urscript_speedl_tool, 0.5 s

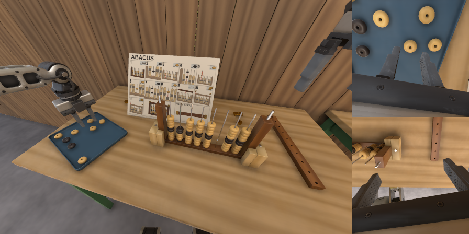R 337 115 239, 0 100 0, 100 0 -2, 110. L -379 345 371, 0 100 0, 63 0 77, 36. Base. Head 1 41. Camera 401, 0 66 76, 100 0 0

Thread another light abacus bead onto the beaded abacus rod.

speedl(in_tool([0.000, 0.000, 0.000, 0.00, 0.00, 0.00]), a=5) # right
rq_move(0) # right
speedl(in_tool([-0.002, -0.001, 0.065, 0.00, 0.00, -0.02]), a=5) # left
rq_move(171) # left
set_base([0.000, 0.000, 0.000])
set_head([0.00, 0.00])
